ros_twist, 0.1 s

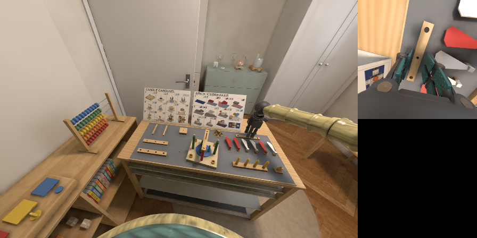R 910 -309 58, 0 1 -100, -99 -11 -1, 34. Base. Camera 134 24 700, 76 22 -61, 28 -96 0

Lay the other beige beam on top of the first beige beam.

twist: {linear: {x: 0.003, y: -0.008, z: -0.055}, angular: {x: 0.00, y: 0.00, z: 0.00}}
gripper: {position: 0.034}
cmd_vel: {linear: {x: 0.000, y: 0.000}, angular: {z: 0.00}}
